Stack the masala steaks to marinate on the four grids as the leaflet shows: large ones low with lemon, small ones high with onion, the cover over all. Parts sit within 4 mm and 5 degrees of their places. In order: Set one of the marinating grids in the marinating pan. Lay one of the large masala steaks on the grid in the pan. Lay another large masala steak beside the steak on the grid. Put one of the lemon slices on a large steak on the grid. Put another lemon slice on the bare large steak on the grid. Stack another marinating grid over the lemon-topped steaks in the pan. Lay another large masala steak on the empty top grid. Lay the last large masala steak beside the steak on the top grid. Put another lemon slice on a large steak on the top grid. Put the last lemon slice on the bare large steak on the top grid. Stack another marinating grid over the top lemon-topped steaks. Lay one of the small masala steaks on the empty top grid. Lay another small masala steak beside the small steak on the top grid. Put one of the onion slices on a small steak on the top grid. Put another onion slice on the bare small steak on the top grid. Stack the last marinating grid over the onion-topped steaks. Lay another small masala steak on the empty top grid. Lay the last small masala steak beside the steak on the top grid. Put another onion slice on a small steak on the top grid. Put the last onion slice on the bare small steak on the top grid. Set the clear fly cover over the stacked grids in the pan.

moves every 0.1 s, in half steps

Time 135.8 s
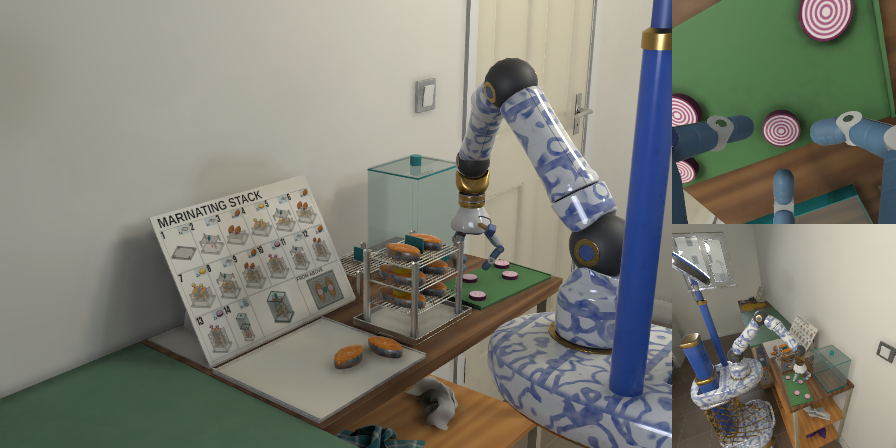C518 R577666686500600500402500519048t500466636i527516633m473516633e580552623

R501512503t500499500i499500499m501500499
Rt500500497
Rt500501495i501500501m499501501
Rt500501499i498498499m502498499
Rt500499500i501500500m499500500
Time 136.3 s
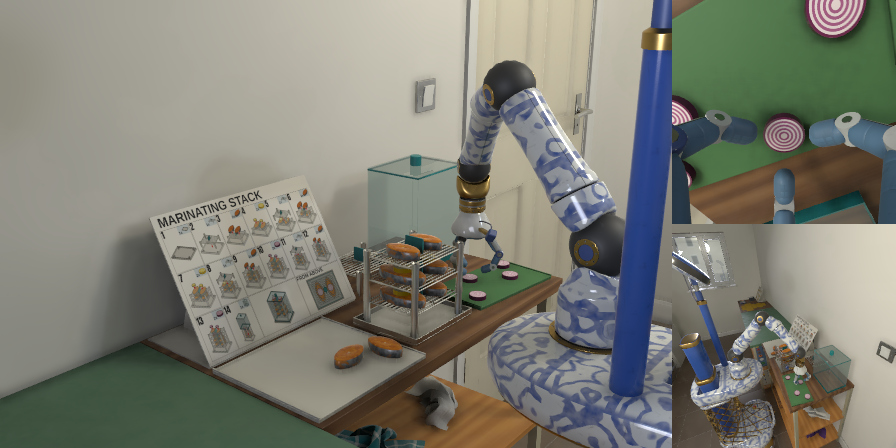C518 R577668687500600500402500519045t500468634i526515632m474515632e580553624

R500508500t500500499i499499500m501499500
R500520500t500502498i501501501m499501501
R500528500498502499500
R500526500
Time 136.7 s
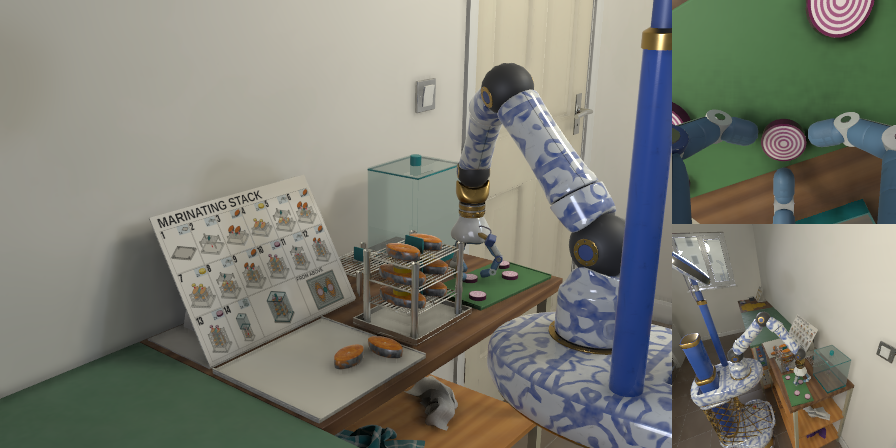C518 R577671687500600500402500519044t500469633i526515632m474515632e579555626

R500518500
R500508500
hold
Rm499500501
hold
Rt500506500i496498500m504498501
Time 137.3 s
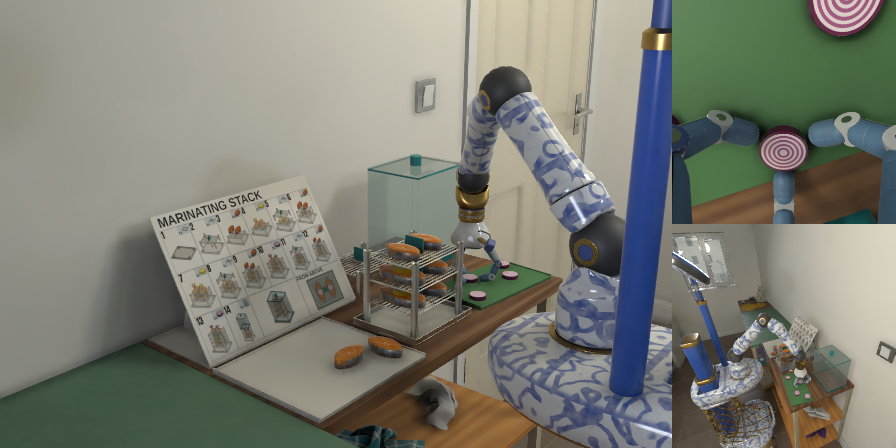C518 R577673687500600500402500520044t500470633i526515632m474515632e579556627

hold
Ri496498500
Rt500504500i496498500m504497500
Rt500498500i501500500m504497500
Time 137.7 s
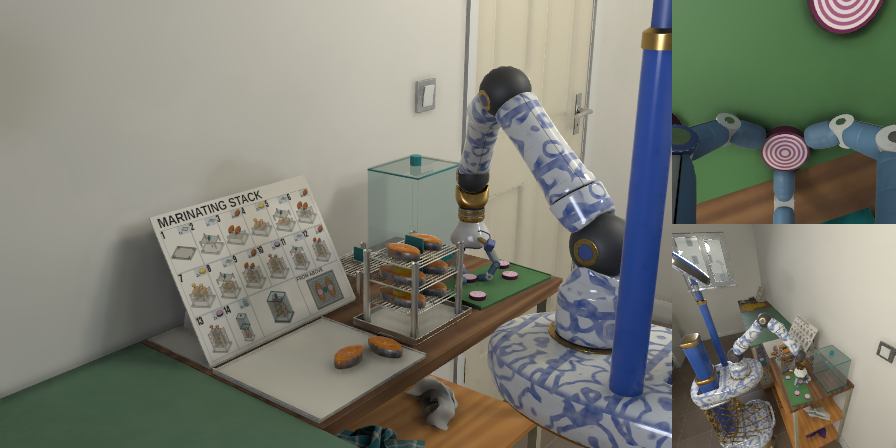C518 R577673687500600500402500520035t500476633i522513633m477513633e579556627

Ri501500500m502499500
Rt500500499i497498499m502499499
Rt500503498i495497498m504498498
R501502498
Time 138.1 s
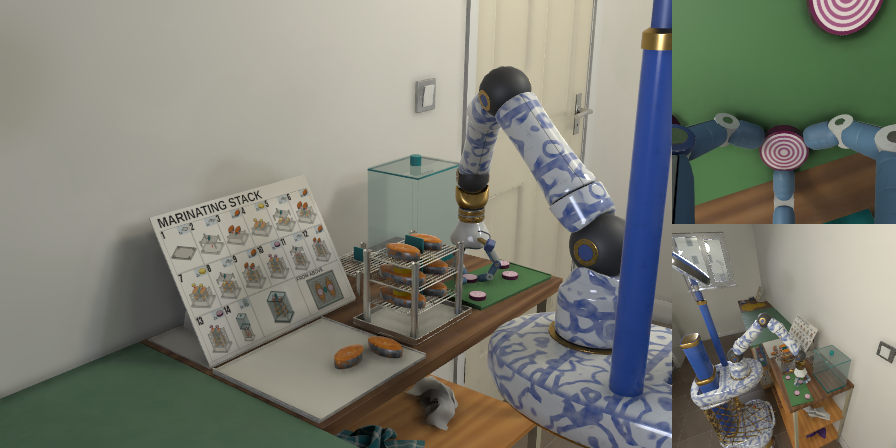C518 R577673687500600500402500520034t500475632i522513632m478513632e579556627

Rt500503499
R501492498
R501476498
R493454492
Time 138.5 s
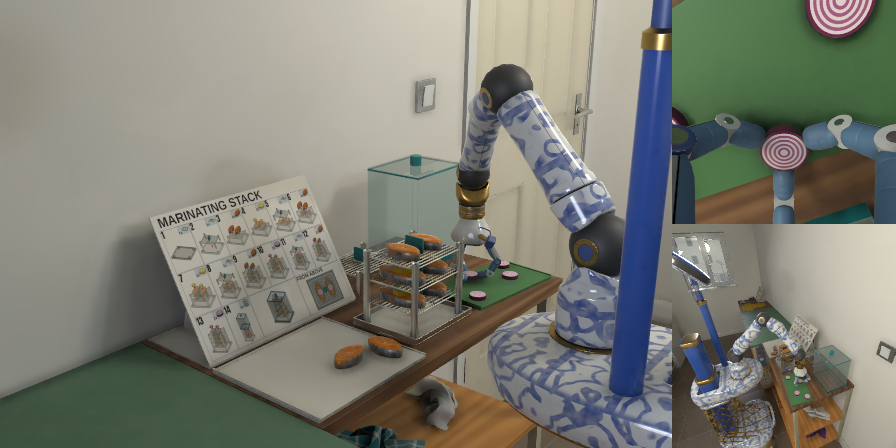C518 R577670686500600500402500520034t500475632i521513632m479512632e579555626

R481436478
R472420465
R469412457
R466408454e516458431
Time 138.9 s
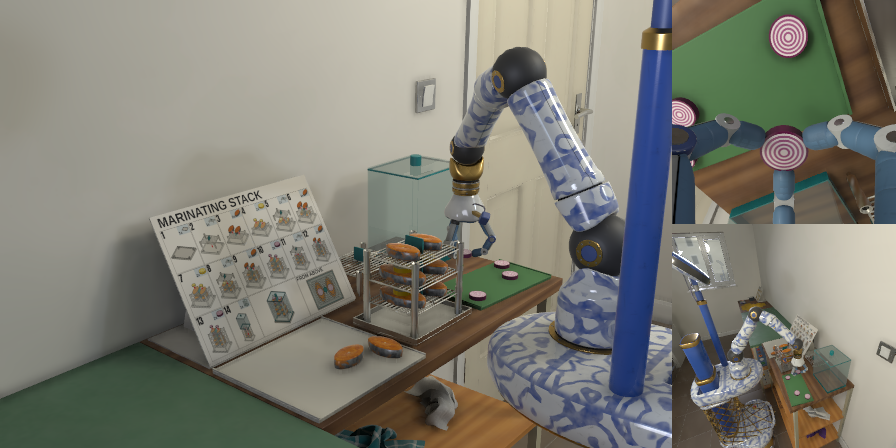C518 R571653679500600500402500520034t500475632i521513632m479512632e582546614

R463408452e520462432
R458412448
R455420444
R450430435
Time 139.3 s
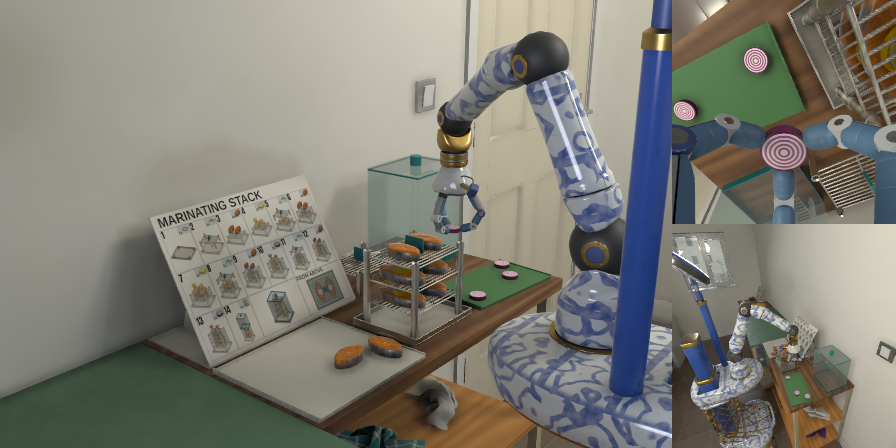C518 R562635667500600500402500520034t500475632i521513632m479512632e588538601

R445440429
R441454422
R434466417500500500500
R434476415
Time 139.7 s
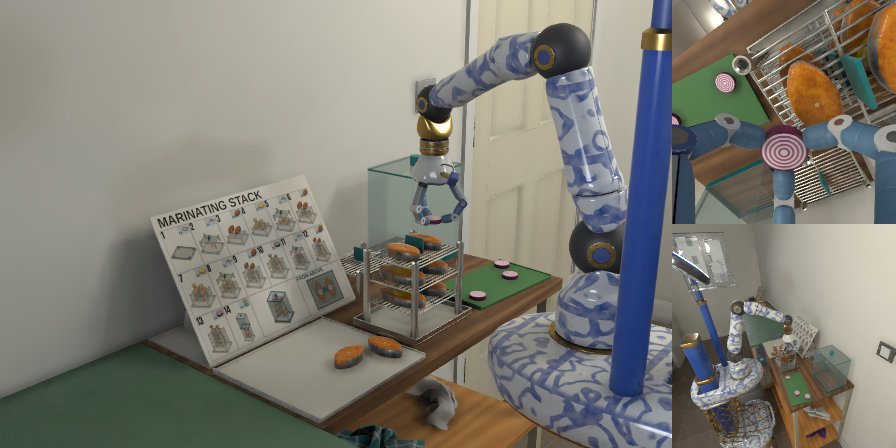C518 R550627653500600500402500520034t500475632i521513632m479512632e594534591

R435482415
R437488416
R440496420
R452512436
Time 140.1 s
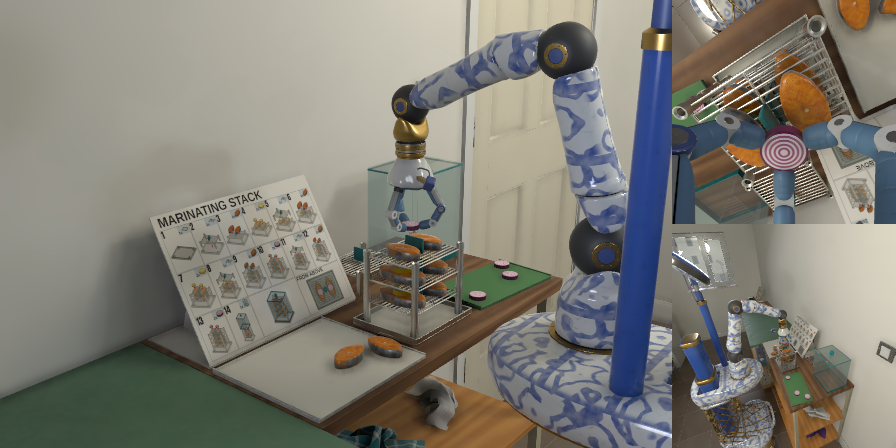C518 R537624635500600500402500520034t500475632i521513632m479512632e595534587

R471530463
R487530485
R497518497
R501504498
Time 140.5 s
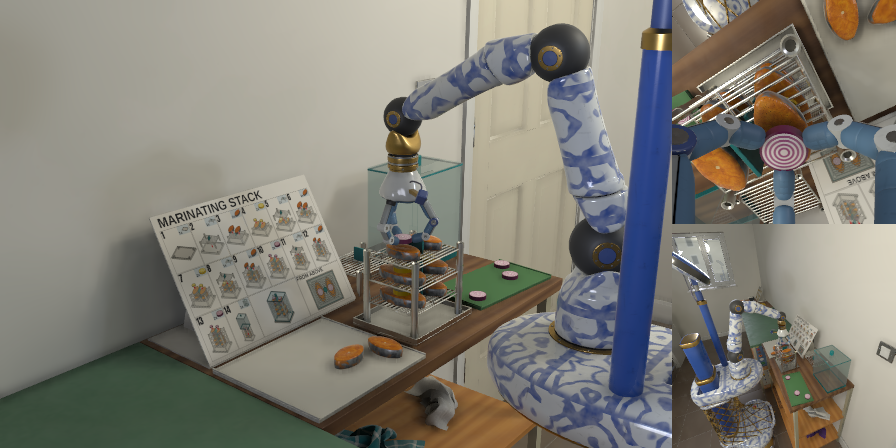C518 R533630630500600500402500520034t500475632i521513632m479512632e592534586

hold
hold
R500508500
R501516498
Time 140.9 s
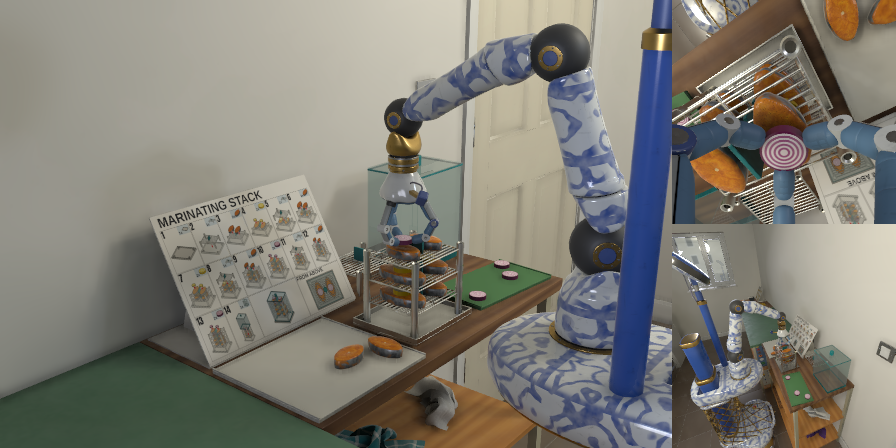C518 R533631630500600500402500520034t500475632i521513632m479512632e592534586

R501516498
R501512498
hold
hold
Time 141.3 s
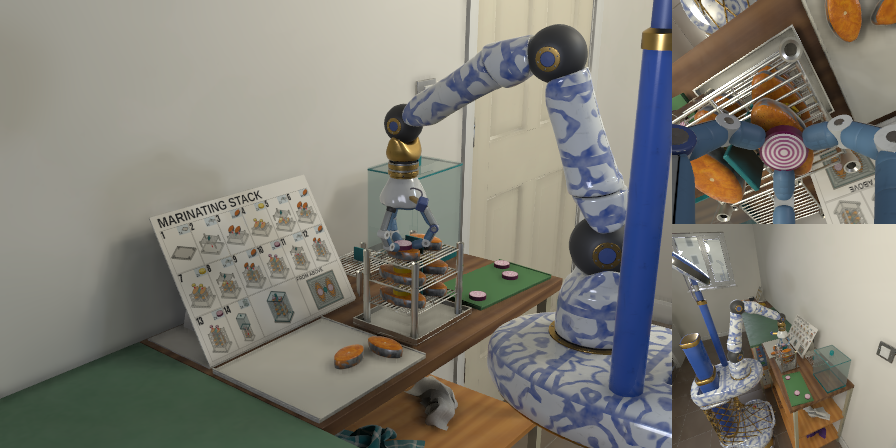C518 R533633630500600500402500520034t500475632i521513632m479512632e591535586

hold
Rt500501499i498499499m502499499
Rt500499500i499500500m501500500
Ri501500500m499501500
Rt500498500i502501500m498501500
Rt500498500i502501500m498501500
Rt500497500i503502500m497502500
Rt500497500
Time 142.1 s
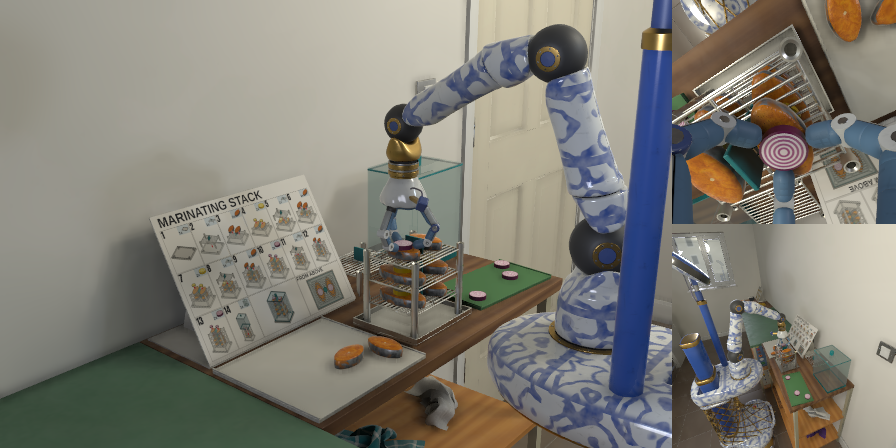C518 R533633630500600500402500520040t500472632i524514632m476514632e591535586

hold
hold
hold
R502488501
R502464501
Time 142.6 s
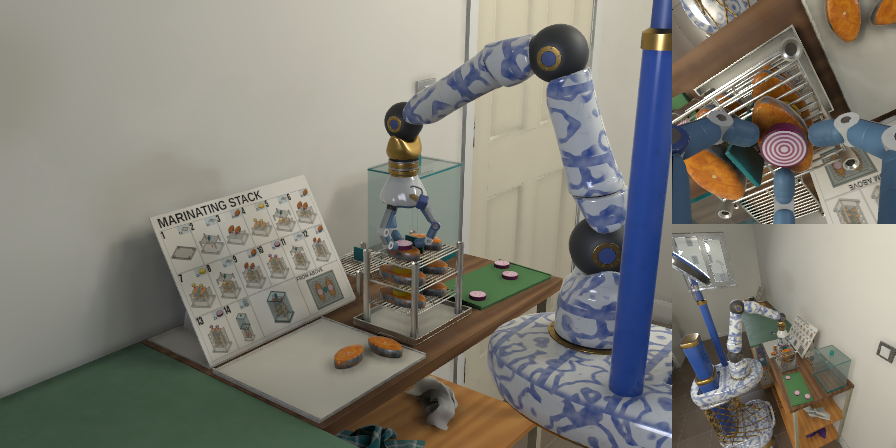C518 R533631630500600500402500520043t500470632i525515632m475515632e592534586

R514452517m499500500
R534454542i501500500
R552472564
R563498575
